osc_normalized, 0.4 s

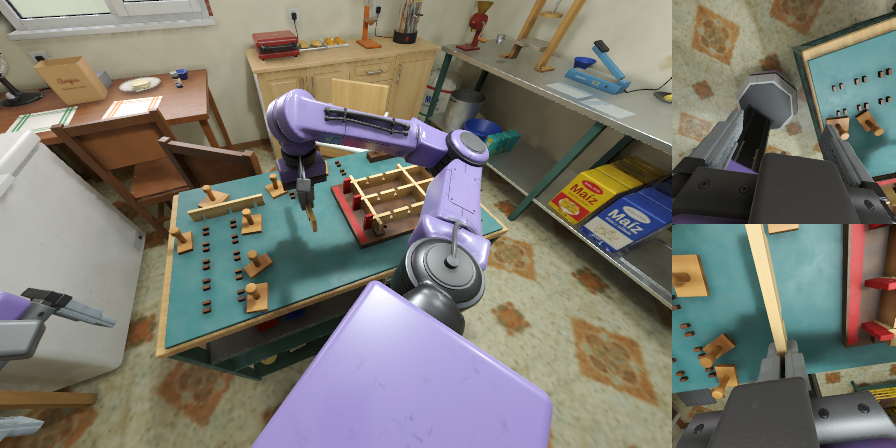R 389 -320 162, 1 0 -100, -53 -85 -1, 9. L 370 110 250, 0 0 -100, 48 -88 0, 94. Base. Head -52 52. Camera 96 -60 561, 38 -49 -78, -79 -61 0

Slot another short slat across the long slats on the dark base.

[-0.305, -0.482, -0.037, 0.000, 0.000, 0.000, 1.00, 0.000, 0.000, 0.000, 0.000, 0.000, 0.000, -1.00, 0.000, 0.000, 0.000, 0.000, 0.000]
